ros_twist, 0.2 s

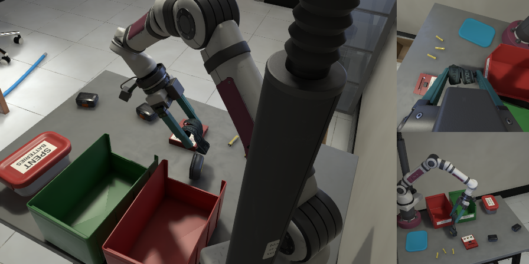R 362 32 140, -32 -48 -82, -83 55 0, 65. Camera -204 237 699, 68 -27 -68, -32 -95 5

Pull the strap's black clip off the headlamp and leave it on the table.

twist: {linear: {x: 0.000, y: 0.000, z: 0.000}, angular: {x: 0.00, y: 0.00, z: 0.00}}
gripper: {position: 0.055}
